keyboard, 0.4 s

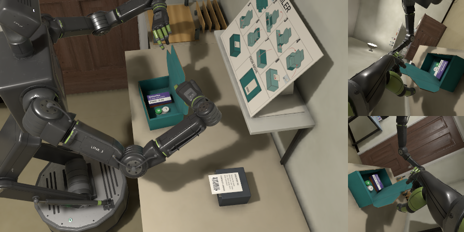R 65 950 813, 7 79 61, -66 -42 62, 45, tips 15 5 124, 15 88 125, 6 43 74, -10 40 66, -21 39 60. L -18 946 1102, 38 78 -49, 24 43 87, 46, tips 15 -5 125, 15 -88 126, 6 -44 74, -10 -40 66, -21 -39 60. Base. Camera 1184, 2 80 60, 100 -2 0

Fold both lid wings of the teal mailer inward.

R> d1 f16 w13 L> d7 f15 s9 x1
